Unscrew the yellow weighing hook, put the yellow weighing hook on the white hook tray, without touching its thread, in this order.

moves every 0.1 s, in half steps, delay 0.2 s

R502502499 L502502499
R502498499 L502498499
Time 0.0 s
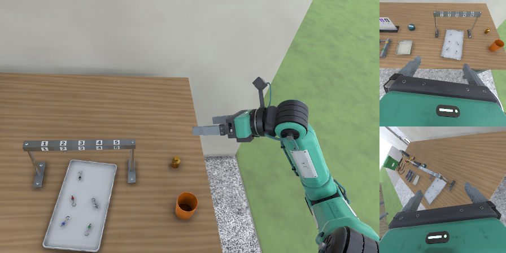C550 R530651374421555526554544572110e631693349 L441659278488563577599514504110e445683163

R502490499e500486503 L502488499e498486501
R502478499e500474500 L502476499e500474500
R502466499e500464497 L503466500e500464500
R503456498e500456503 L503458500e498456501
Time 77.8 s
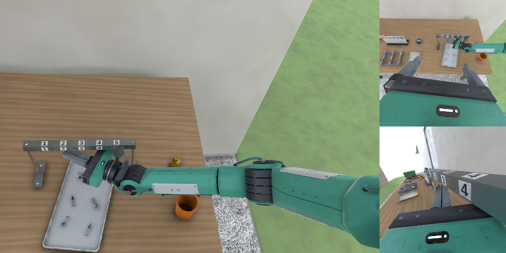C550 R436697373406491533533500595001e571663340 L442613278488563577599514504110e445637162

R501498504501572502500e438556345
R504500505500584500500
R505504506500592500500
R505506504500588500500
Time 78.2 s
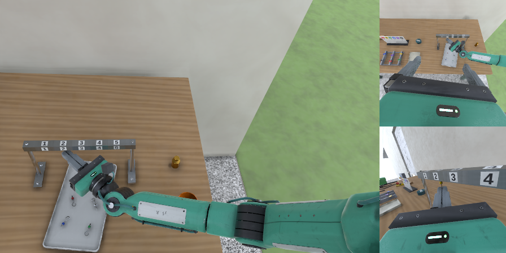C550 R436697373437491577577501564001e560674310 L441613278488563577599514504110e445637162

R504506502499570498500
R503506500499550498500
R503506500499526498500
R503506500
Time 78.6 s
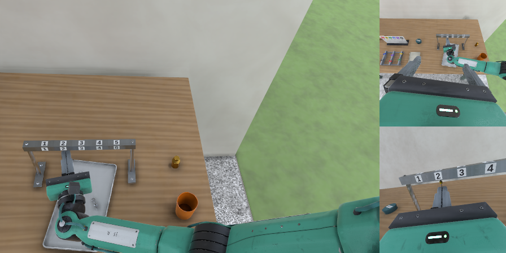C550 R437697373476490597597501524001e530660300 L441613278488563577599514504110e445637163

hold
hold
R503504498499498498513
R504502495
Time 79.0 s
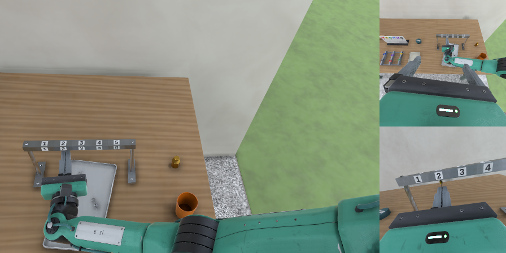C550 R437697373479491597598501521001e527657300 L442613278488563577599514504110e445637162

R505500486
R507498482500496500500
R509502483500480500500
R513502485501460502500
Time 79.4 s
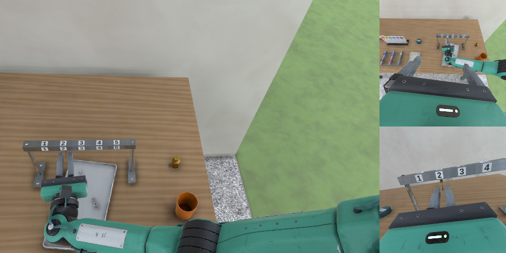C550 R437697371478492597597500522014e531661298 L441613278488563577599514504110e445637162

R518502497501436502500
R518498507501412502500
R516498511503406500500
R510500510502412499500e619478663
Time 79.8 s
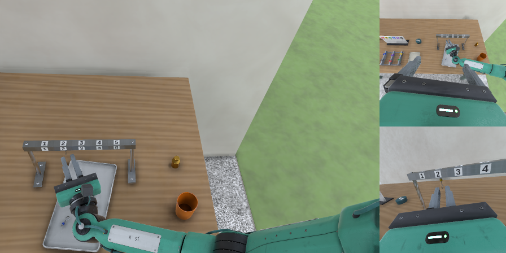C550 R440697370439491579579501561014e559675304 L441613278488563577599514504110e445637163

R506502511500424500500e572442672
R503504510499442498500e535428650
R501506512500462497500e508436605
R497502510502480499500e492462555
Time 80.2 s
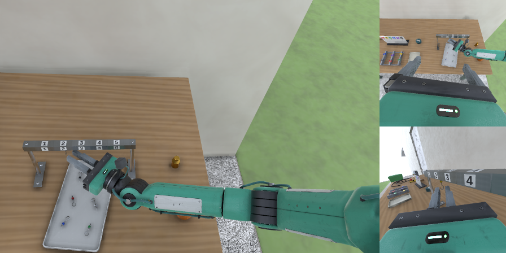C550 R441697371407491536536501593014e576667336 L441613278488563577599514504110e445637162

R493500508500492500500
R487500503
R485500504
R484502499
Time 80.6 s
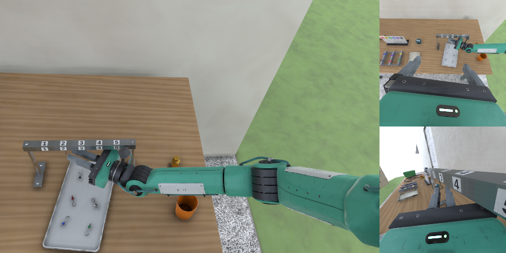C550 R439697373404491527527500596014e574661343 L442613278488563577599514504110e445637163

R486500498
hold
hold
hold
